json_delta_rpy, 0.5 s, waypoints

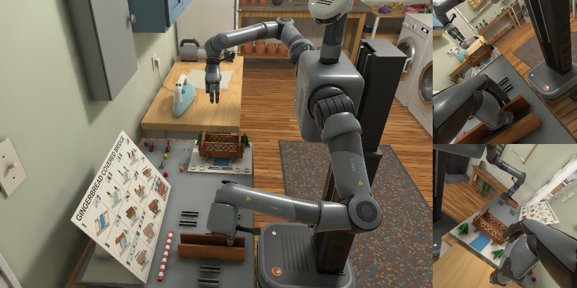R 475 -244 1008, 0 0 -100, 0 100 0, 75, tips 17 1 124, 28 92 125, 6 93 125, -13 40 67. L 369 415 843, -1 -1 -100, -1 100 -1, 15, tips 17 -31 124, 25 -63 125, 6 -63 125, -13 -40 67. Base. Camera 347 1065 1638, 8 -82 -56, -100 -9 -1

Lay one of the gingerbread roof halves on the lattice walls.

{"right": {"position": {"x": -0.5, "y": 0.0, "z": -0.2}, "rotation": {"roll": -0.1, "pitch": 0.4, "yaw": 0.8}, "thumb": {"thumb_x": 0.1, "thumb_y": -0.2, "thumb_z": 0.0}, "index": {"index_x": -0.2, "index_y": 0.2, "index_z": 0.0}, "middle": {"middle_x": 0.0, "middle_y": 0.2, "middle_z": 0.0}, "ring": {"ring_x": 0.0, "ring_y": 0.0, "ring_z": 0.1}}, "left": {"position": {"x": -0.5, "y": 0.3, "z": -1.6}, "rotation": {"roll": 0.1, "pitch": -0.1, "yaw": 0.0}, "grip": 0.00, "thumb": {"thumb_x": 0.0, "thumb_y": -6.6, "thumb_z": -0.3}, "index": {"index_x": -1.1, "index_y": 9.0, "index_z": -0.7}, "middle": {"middle_x": 0.0, "middle_y": 10.3, "middle_z": 0.1}, "ring": {"ring_x": -0.3, "ring_y": -0.9, "ring_z": -1.2}}}
